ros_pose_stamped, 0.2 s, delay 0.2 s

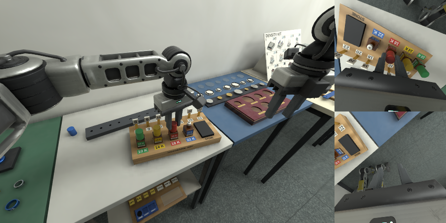R 400 -322 1002, 0 0 -100, 0 -100 0, 40. L 453 -37 919, 1 -1 -100, -48 88 -1, 24. Base. Camera 126 -4 1239, 78 -3 -63, -4 -100 0
right_pose: {position: {x: 0.4003, y: -0.3220, z: 1.0016}, orientation: {x: 1.000, y: 0.002, z: 0.001, w: 0.001}}
right_gripper: {position: 0.0402}
left_pose: {position: {x: 0.4535, y: -0.0368, z: 0.9187}, orientation: {x: -0.248, y: 0.969, z: -0.004, w: 0.002}}
left_gripper: {position: 0.0242}
base: {forward: 0.0000, left: 0.0000, turn_left: 0.000}

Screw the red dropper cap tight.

right_pose: {position: {x: 0.4003, y: -0.3216, z: 1.0020}, orientation: {x: 1.000, y: 0.002, z: 0.000, w: 0.002}}
left_pose: {position: {x: 0.4535, y: -0.0359, z: 0.9177}, orientation: {x: 0.198, y: 0.980, z: 0.000, w: 0.002}}
left_gripper: {position: 0.0203}
base: {forward: -0.0002, left: 0.0001, turn_left: 0.000}
